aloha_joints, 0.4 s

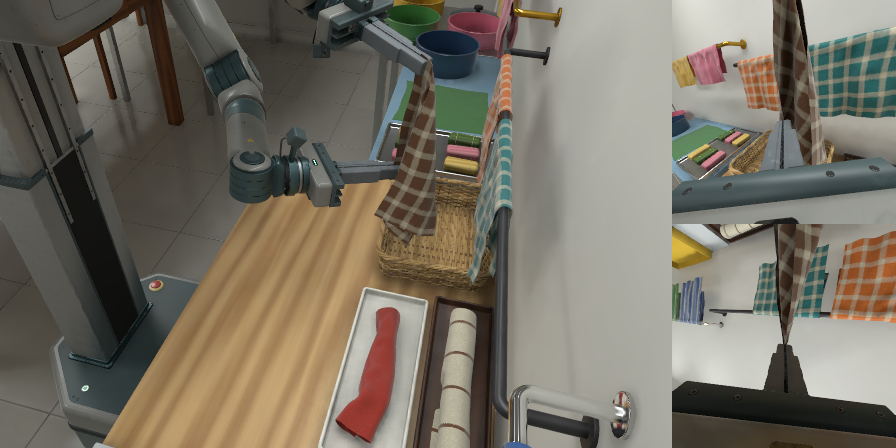R joints 98 -1 -118 100 34 -116 -48, 713 -32 1274, 85 -49 -19, 50 86 3, 2. L joints 34 -9 -66 72 -56 -98 87, 690 -25 1063, 84 53 -13, 53 -85 0, 2. Torso joints 930. Base. Camera 766 -798 1616, -17 73 -67, 97 25 3
[0.589, -0.164, -1.148, 1.248, -0.980, -1.704, 1.518, 0.01, 1.705, -0.018, -2.061, 1.741, 0.590, -2.022, -0.839, 0.01, 0.930, 0.000, 0.000, 0.000]

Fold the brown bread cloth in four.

[0.589, -0.163, -1.148, 1.248, -0.980, -1.704, 1.518, 0.00, 1.705, -0.018, -2.060, 1.741, 0.590, -2.023, -0.839, 0.00, 0.930, 0.000, 0.000, 0.000]
